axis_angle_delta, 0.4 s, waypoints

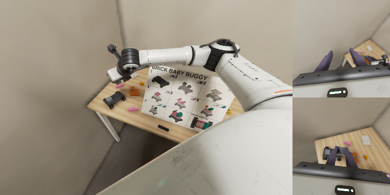R 616 -88 180, 65 17 -74, 25 -97 0, 30. L 477 201 493, 74 4 -67, 21 -96 17, 72. Base. Head -27 49. Camera 140 -35 538, 59 -30 -75, -45 -89 0

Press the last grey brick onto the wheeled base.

right position: 1.8 2.1 -7.3; rotation: 0.02 -0.15 0.99 2.9; gripper: 0.0
left position: 0.0 0.0 0.0
base: 0.0 0.0 0.0
